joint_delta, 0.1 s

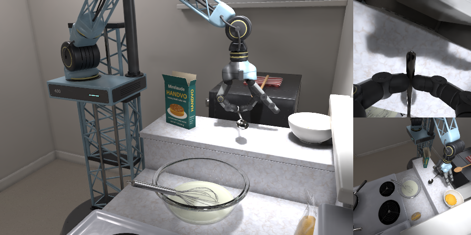R joints -69 41 23 87 -21 53 -11, 141 757 66, 3 6 -100, -33 94 5, 2, tips 0 -16 157, 30 120 162, 0 9 160, -30 119 162. Torso joints 630. Camera 1116 969 416, -85 -39 -35, -41 91 -2

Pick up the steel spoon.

R526524541438488577356498t500503499i500500499m500496498r500500499
